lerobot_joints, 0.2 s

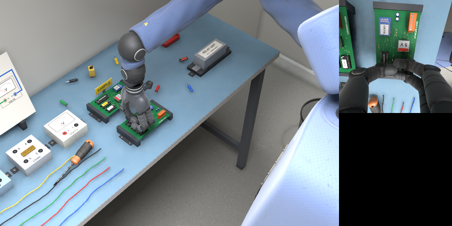R joints 98 24 -114 104 -68 2 -11, 729 -66 43, 1 -1 -100, -100 2 -1, 0, tips 0 -7 157, 15 4 158, -15 4 158. Torso joints 715. Base. Camera -119 744 1373, 44 -51 -74, -75 -66 1
{"j1.pos": 98.5, "j2.pos": 24.4, "j3.pos": -114.5, "j4.pos": 103.6, "j5.pos": -68.3, "j6.pos": 1.9, "j7.pos": -11.1, "grip.pos": 0, "thumb_x.pos": 0.0, "thumb_y.pos": -7.2, "thumb_z.pos": 156.5, "index_x.pos": 15.2, "index_y.pos": 4.0, "index_z.pos": 158.4, "middle_x.pos": -15.2, "middle_y.pos": 4.2, "middle_z.pos": 158.4, "t1.pos": 715.1, "forward.pos": 0.0, "left.pos": 0.0, "turn_left.pos": 0.0}

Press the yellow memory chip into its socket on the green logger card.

{"j1.pos": 98.2, "j2.pos": 24.4, "j3.pos": -114.6, "j4.pos": 103.4, "j5.pos": -68.2, "j6.pos": 1.6, "j7.pos": -11.2, "grip.pos": 0, "thumb_x.pos": 0.0, "thumb_y.pos": -7.8, "thumb_z.pos": 157.6, "index_x.pos": 15.2, "index_y.pos": 5.0, "index_z.pos": 159.4, "middle_x.pos": -15.2, "middle_y.pos": 4.7, "middle_z.pos": 159.4, "t1.pos": 715.0, "forward.pos": 0.0, "left.pos": 0.0, "turn_left.pos": 0.0}
